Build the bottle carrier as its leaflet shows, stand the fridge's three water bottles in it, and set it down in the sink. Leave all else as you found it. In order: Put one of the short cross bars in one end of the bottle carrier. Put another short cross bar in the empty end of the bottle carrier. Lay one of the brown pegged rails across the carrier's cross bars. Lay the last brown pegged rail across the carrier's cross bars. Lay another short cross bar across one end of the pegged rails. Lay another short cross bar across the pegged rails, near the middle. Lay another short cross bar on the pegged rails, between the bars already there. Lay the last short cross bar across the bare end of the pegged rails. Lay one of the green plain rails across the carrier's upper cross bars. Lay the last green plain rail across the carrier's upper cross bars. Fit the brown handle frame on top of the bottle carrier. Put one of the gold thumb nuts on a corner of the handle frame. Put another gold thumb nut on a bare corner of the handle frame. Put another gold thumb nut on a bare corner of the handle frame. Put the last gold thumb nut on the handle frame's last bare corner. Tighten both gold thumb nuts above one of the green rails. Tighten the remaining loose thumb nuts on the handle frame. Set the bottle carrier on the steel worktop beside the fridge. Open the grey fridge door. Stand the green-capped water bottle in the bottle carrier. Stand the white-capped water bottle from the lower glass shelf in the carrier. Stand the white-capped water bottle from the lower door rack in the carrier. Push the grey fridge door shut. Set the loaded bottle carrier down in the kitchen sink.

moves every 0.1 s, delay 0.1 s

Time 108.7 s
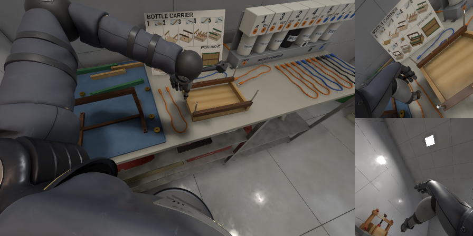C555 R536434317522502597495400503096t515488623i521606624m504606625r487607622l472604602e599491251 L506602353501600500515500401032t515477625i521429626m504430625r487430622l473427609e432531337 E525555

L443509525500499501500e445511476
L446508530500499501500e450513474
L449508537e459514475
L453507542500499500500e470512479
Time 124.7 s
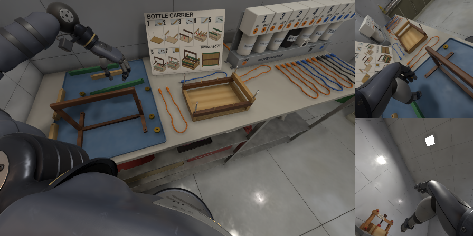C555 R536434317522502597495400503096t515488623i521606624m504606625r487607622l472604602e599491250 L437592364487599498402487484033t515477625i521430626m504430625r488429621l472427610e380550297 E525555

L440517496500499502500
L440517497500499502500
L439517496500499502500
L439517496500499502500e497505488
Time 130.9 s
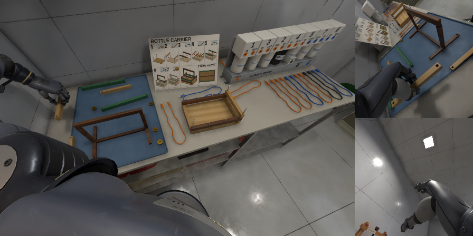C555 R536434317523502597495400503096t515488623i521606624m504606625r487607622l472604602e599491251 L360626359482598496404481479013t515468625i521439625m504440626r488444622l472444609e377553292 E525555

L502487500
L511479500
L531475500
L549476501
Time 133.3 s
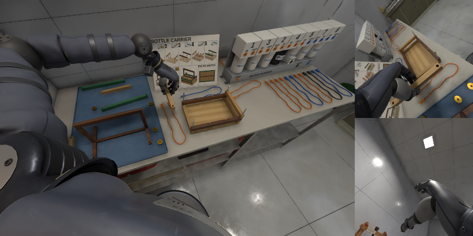C555 R536434317523502597495400503096t515488623i521606624m504606625r487607622l472604602e599491251 L494612362486599497403486483013t515468625i521440626m505440626r488444622l472444609e407547328 E525555

L562518502e553504524
L561519502e555508520
L558520502501500499500e555510516
L550523502e549513510
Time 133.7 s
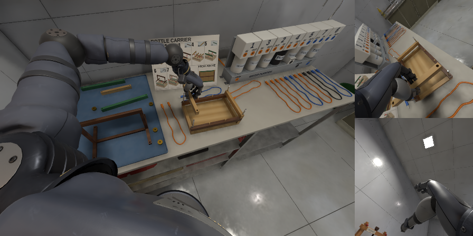C555 R536435317523502597495400503096t515488623i521606624m504606625r487607622l472604602e599491251 L521620363487599497402487484013t515468625i521440626m505440626r488444622l472444609e430549339 E525555

L534528502e536515505
L518529502e523516502
L506525502501500499500e510514500
L501518502e505510500
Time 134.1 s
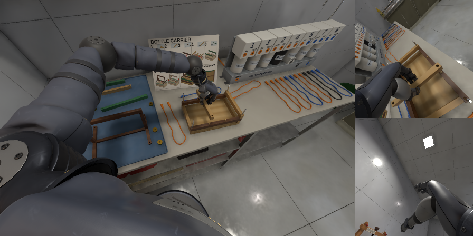C555 R536435317523502597496400503096t515488623i521606624m504606625r487607622l472604602e599491251 L537631363488599497402488484013t515468625i521440626m505440626r488444622l472444609e446555342 E525555

L499508501t500492498m499500500
hold
hold
Lm500502499
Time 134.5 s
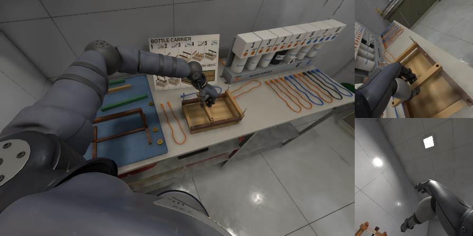C555 R536434317523502597495400503096t515488623i521606624m504606625r487607622l472604602e599491250 L538635364489599498402488484013t515468625i521440626m504440626r488444622l472444609e448557341 E525555

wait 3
L500500500
hold
hold
L500502500499502500500
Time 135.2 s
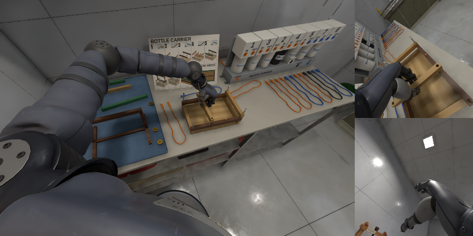C555 R536434317523502597495400503096t515488623i521606624m504606625r487607622l472604602e599491251 L538635364489599498402488484013t515468625i521440626m504441625r488444622l472444609e448557342 E525555

L499504500498504499500
L499505499498504499500
L499506499499503500500
L500505500
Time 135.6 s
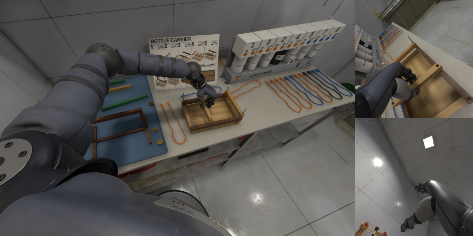C555 R536434317523502597495400503096t515488623i521606624m504606625r487607622l472604602e599491251 L537637364489599497401489488013t515468625i521440626m504441625r488444622l472444609e448559341 E525555

L500504500
L500505500
L500505500
L500503500
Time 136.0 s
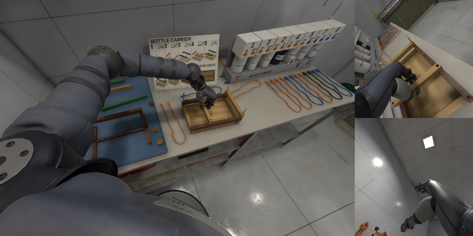C555 R536434317523502597495400503096t515488623i521606624m504606625r487607622l472604602e599491251 L537639364489599496401489489013t515468625i521440626m504441625r488444622l472444609e448561341 E525555

hold
hold
L500501499m500501500
L500503499
L500504500
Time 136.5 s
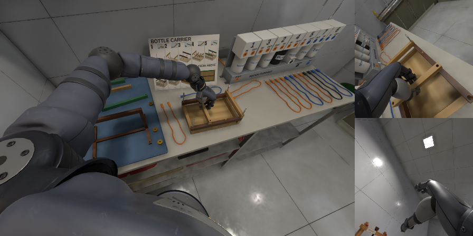C555 R536434317523502597495400503096t515488623i521606624m504606625r487607622l472604602e599491251 L537640364489599497401489489013t515468625i521440626m504441625r488444622l472444609e448561341 E525555

L500503501
L500502500
hold
hold
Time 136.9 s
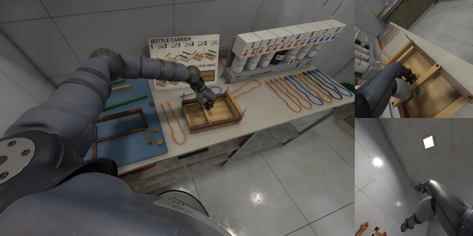C555 R536434317523502597495400503096t515488623i521606624m504606625r487607622l472604602e599491251 L537641364489599497401489489013t515468625i521440626m504441625r488444622l472444609e449562341 E525555

Lt500496499i500503499m500500499r500501499
Lt500501500i500501500m500501500r500501500
Lt500502500i500498500m500498500r500498500l500498500
Lt500502500i500497500m500497500r500497500l500497500
Lt500503500i500496500m500495500r500495500l500495500
Lt500506500i500493500m500492501r500488500l500493500
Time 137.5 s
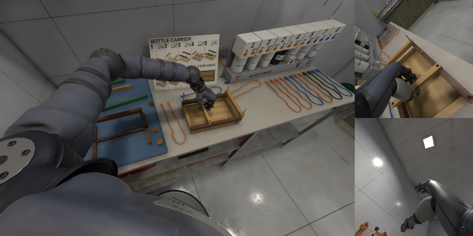C555 R536434317523502597495400503096t515488623i521606624m504606625r487607622l472604602e599491251 L537641364489599496401489489017t516470625i521438626m504439625r488443622l473443609e449562341 E525555

Lt500507499i500493499m500492500r500488500l500488500
Lt500504500i500495500l499488500
Lt500502500l500492500
hold
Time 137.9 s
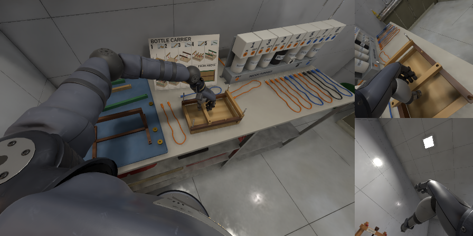C555 R536434317523502597495400503096t515488623i521606624m504606625r487607622l472604602e599491251 L537641364489599497401489489031t515477625i521430625m504431625r488430622l472430609e448562341 E525555

hold
hold
L500495500
L500485500
L494472503500497500500
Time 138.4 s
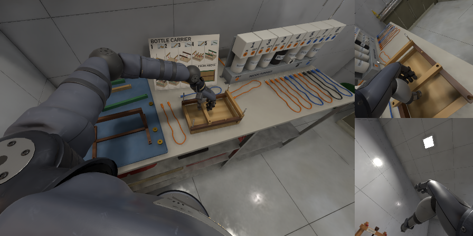C555 R536434317523502597495400503096t515488623i521606624m504606625r487607622l472604602e599491251 L537640364489599496401489489033t515477625i521430626m504430625r488429622l473427609e448562341 E525555

L482459507501493500500e477474500
L466460513501488500500e464471497
L451472518501483500500e453477492
L441484522501479499500e451486488
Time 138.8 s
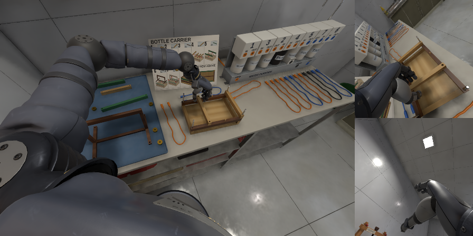C555 R536435317523502597495400503096t515488623i521606624m504606625r487607622l472604602e599491251 L527625368490599497403489477033t515477625i521430626m504430625r488429622l473427609e439553341 E525555

L439487524501478499500e450490484
L439488524501478500500e453492481
L440489524501477500500e458494480
L440491523502477500500e462495479
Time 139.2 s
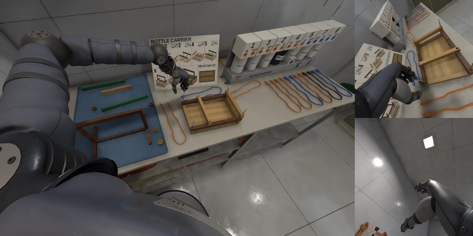C555 R536434317522502597495400503096t515488623i521606624m504606625r487607622l472604602e599491251 L502620377492600496416491447033t515477625i521430626m504430625r488429622l473427609e418548334 E525555

L440493523502478500500
L439498524501478500500
L439502525501478499500
L439507524502478499500
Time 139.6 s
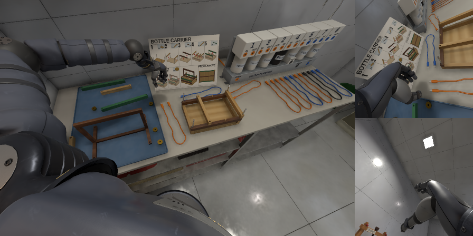C555 R536434317522502597495400503096t515488623i521606624m504606625r487607622l472604602e599491251 L476618388495600495438493422033t515477625i521430626m504430625r488429622l473427609e403547325 E525555

L440511523502478500500e482503483
L441516522501478500500e487503488
L443520523502479500500e491505492
L443524522502479500500e495506495
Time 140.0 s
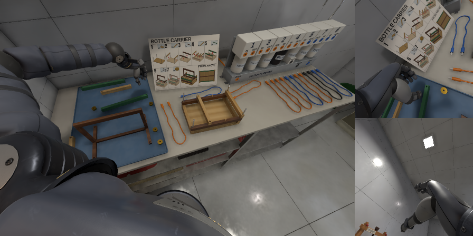C555 R536434317523502597495400503096t515488623i521606624m504606625r487607622l472604602e599491251 L450623397497600496466495406033t515477625i521430626m504430625r488429622l473427609e395549318 E525555

L443526522502479500500
L444526522502479500500
L445527522502480500500
L446526521501480500500
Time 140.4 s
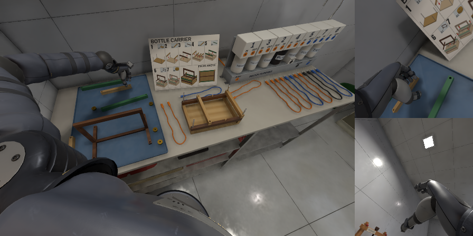C555 R536434317522502597495400503096t515488623i521606624m504606625r487607622l472604602e599491251 L426634407499600498497498400033t515477625i521430626m504430625r488429622l473427609e394552317 E525555

L446525521501480500500
L455521518502483500500e514510512
L468515513502488500500
L483508508501493500500
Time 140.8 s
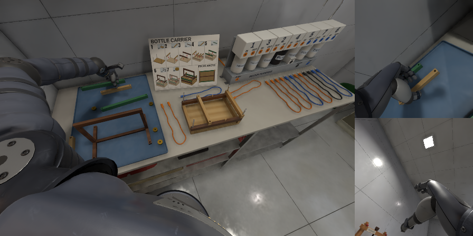C555 R536434317522502597495400503096t515488623i521606624m504606625r487607622l472604602e599491250 L405644414500600499523499403033t515477625i521430626m504430625r488429622l473427609e398557320 E525555

L494503503
hold
hold
L500500500
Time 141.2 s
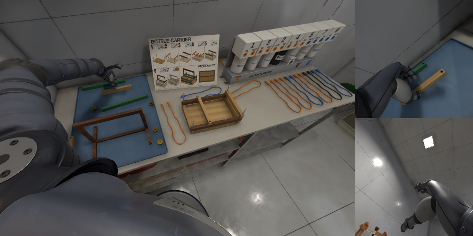C555 R536435317523502597495400503096t515488623i521606624m504606625r487607622l472604602e599491251 L402645416500600500527500404033t515477625i521430626m504430625r488429622l473427609e400559322 E525555

hold
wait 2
L501506500
L501513500501500499500
L500518500
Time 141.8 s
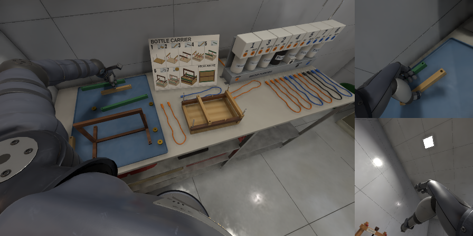C555 R536434317523502597495400503096t515488623i521606624m504606625r487607622l472604602e599491251 L402647416500600500527500404033t515477625i521430626m504430625r488429622l473427609e401559323 E525555

L499519501
L500517500
L500514500
L500508500
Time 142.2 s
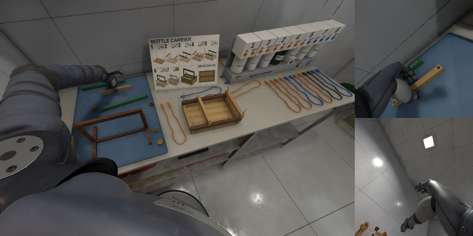C555 R536435317523502597495400503096t515488623i521606624m504606625r487607622l472604602e599491250 L402655416501600500527500404033t515477625i521430626m504430625r488429622l473427609e404564324 E525555

hold
hold
hold
Lt500492499i500507499m500505500r500505500l500505500
hold
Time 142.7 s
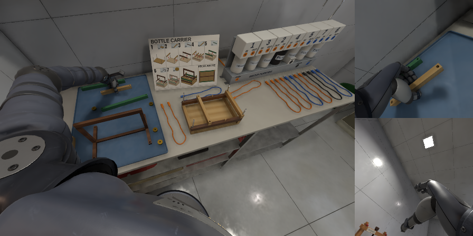C555 R536434317523502597495400503096t515488623i521606624m504606625r487607622l472604602e599491251 L402656416500600501527500404032t515477625i521430626m504430625r488429622l473427609e405565325 E525555

Lm500505500r500505500l500505500
Lt500496500i500504500m500505500r500505500l500505500
Lm500505500r500505500l500505500
Lt500497500i500504500m500505500r500505500l500505500
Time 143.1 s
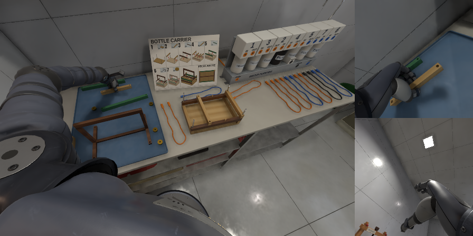C555 R536434317523502597495400503096t515488623i521606624m504606625r487607622l472604602e599491251 L402656416500600500527500404017t515469624i521438625m504437625r488437622l473435609e405565325 E525555

Lt500496500i499504500m500505500r500506500l500505500
Lt500501500i499499500m500505500r500506500l500505500
Lt500498500i500501500m500500499l500505500
Lt500493498i500503499m500500499l500503500
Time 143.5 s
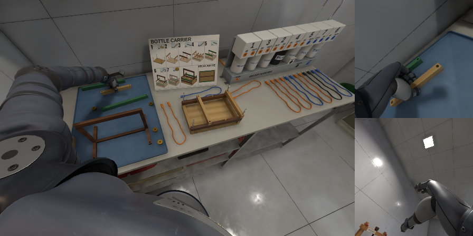C555 R536434317523502597495400503096t515488623i521606624m504606625r487607622l472604602e599491251 L402656416500600501527500404014t515470625i521439625m504442626r488443622l473441609e405565325 E525555

hold
Lt500492498i500503499m500502500l500501500
Lt500494498
Li500504499
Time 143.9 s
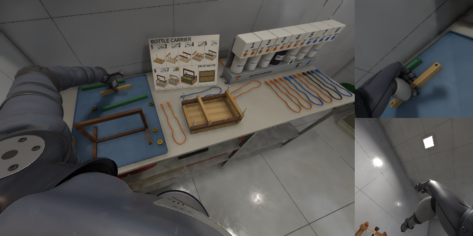C555 R536434317523502597495400503096t515488623i521606624m504606625r487607622l472604602e599491251 L402656416500600501527500404012t516468624i521439625m504441625r488444622l473444609e405565325 E525555

hold
L500495500
L500486500
L505472498500502500500
